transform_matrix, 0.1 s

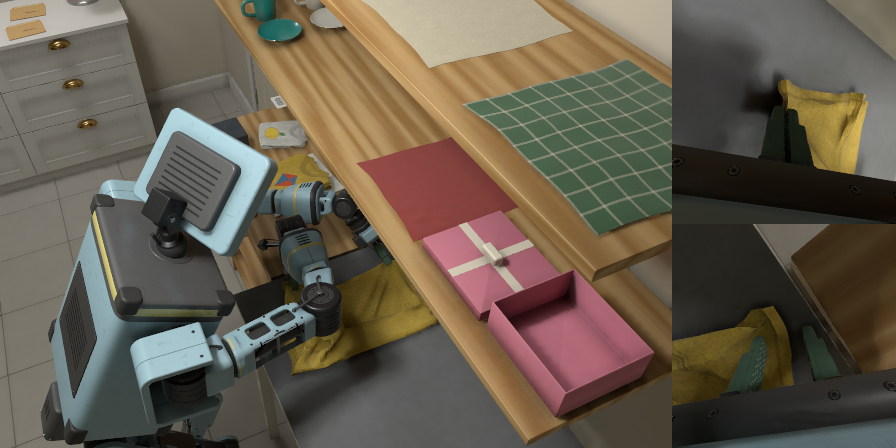R 437 119 15, 0 1 -100, 39 92 0, 40. L 703 64 29, 35 -58 -74, -11 -81 58, 2. Base. Camera 80 -1046 1449, 27 65 -71, 91 -41 -2
right matrix: -0.921 0.390 -0.002 0.437 0.390 0.921 0.005 0.119 0.004 0.004 -1.000 0.015; gripper: 0.040
left matrix: 0.931 -0.107 0.348 0.703 0.124 -0.807 -0.578 0.064 0.343 0.581 -0.738 0.029; gripper: 0.002
base: 0.000 0.000 0.000

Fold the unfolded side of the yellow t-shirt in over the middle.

right matrix: -0.924 0.382 -0.002 0.437 0.382 0.924 0.006 0.119 0.004 0.005 -1.000 0.014; gripper: 0.030
left matrix: 0.931 -0.106 0.348 0.703 0.124 -0.806 -0.578 0.064 0.342 0.582 -0.738 0.029; gripper: 0.000
